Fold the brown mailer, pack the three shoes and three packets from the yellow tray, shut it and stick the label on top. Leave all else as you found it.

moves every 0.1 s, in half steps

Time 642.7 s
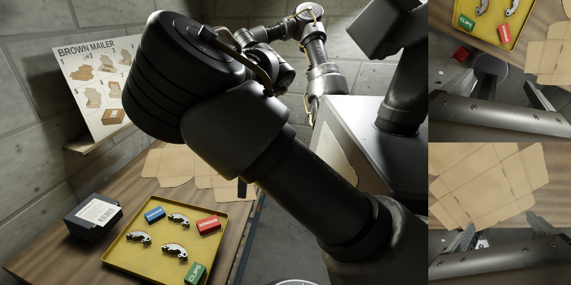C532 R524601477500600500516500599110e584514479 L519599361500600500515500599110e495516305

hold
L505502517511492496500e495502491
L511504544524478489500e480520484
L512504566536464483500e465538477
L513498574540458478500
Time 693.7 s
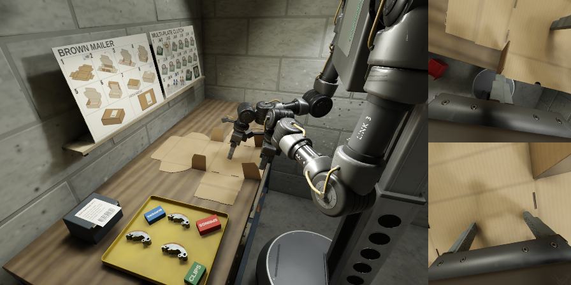C532 R519650471475597508529500596100e609591477 L543634421481598506529500596000e573592343

L434478519
L427488521
L412500528
R504520501498498499500 L402512527
L411528522
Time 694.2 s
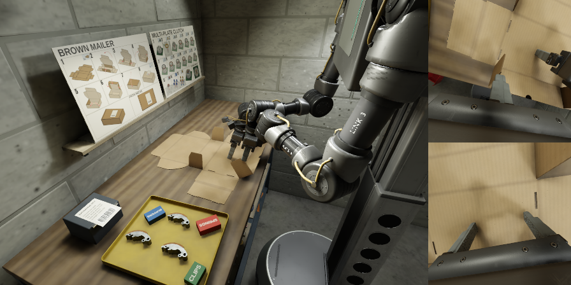C532 R519650471474596507528500596100e609591477 L528629426480598507529499596000e569592354

L433540511
L455542503
L462536500
L459500503
L447464506
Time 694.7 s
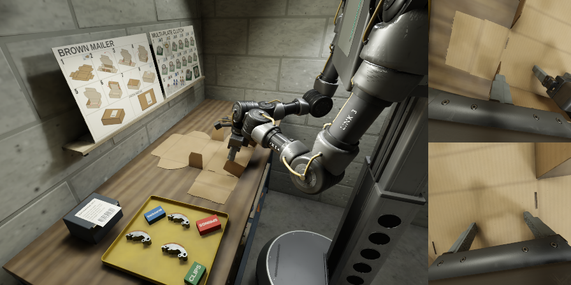C532 R519650471474596507528500596100e609592478 L515630429480598505528500596000e564590360

L421454522498500496500
L397468531498500496500
L382490537498500493500
L378498536498500493500
L378504536499500494500
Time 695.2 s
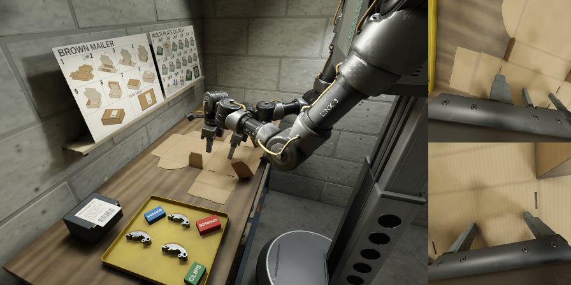C532 R519650471475596507528500596100e609592478 L490625436485599504528500596000e551583376

L382510534498500496500
L397530531498500493500
L414550529497500488500
L445566518497500488500
L478568505497500490500
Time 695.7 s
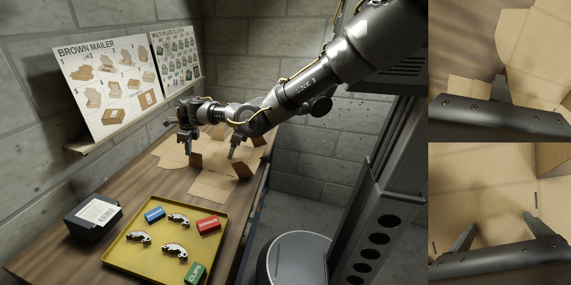C532 R519650471475596507528500596100e609592478 L470634442494600502528500596000e531566389

L508554496
L522528492
L526502493500500503500
L523486493501500506500
L523478493503500510500
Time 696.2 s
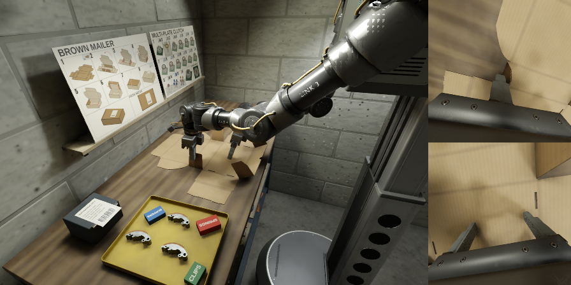C532 R519650471475596507528500596100e609592478 L475637440493600502528500596000e534569388

L533472490503500512500
L543474488503500512500
L547476486503500512500
L548484487503500512500
L551492487503500512500
